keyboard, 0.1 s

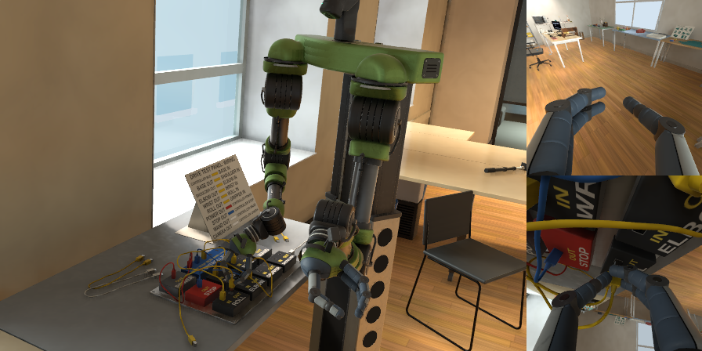R -39 854 1608, -23 81 -54, 97 21 -11, 2, tips 0 -11 145, 12 2 143, -12 14 147. L 187 500 862, 33 35 -88, -94 8 -33, 24, tips 0 21 145, 12 -20 147, -12 -20 146. Base. Camera 927, 2 29 96, 100 -7 0

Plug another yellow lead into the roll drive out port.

R> f1 s3 x2
